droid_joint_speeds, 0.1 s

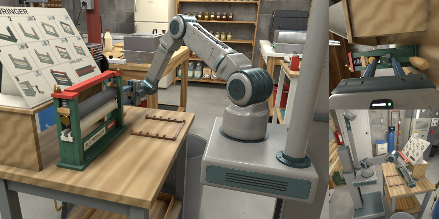R joints 40 59 6 91 68 97 -60, 563 -108 116, 24 97 0, 0 0 -100, 44. Torso joints 468. Base. Camera 93 895 461, 25 -91 -34, -96 -27 2

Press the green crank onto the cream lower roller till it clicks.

[0.22, -0.21, -0.06, -0.07, -0.13, 0.27, 0.21, 0.60, 0.001, 0.000, 0.000, 0.00]
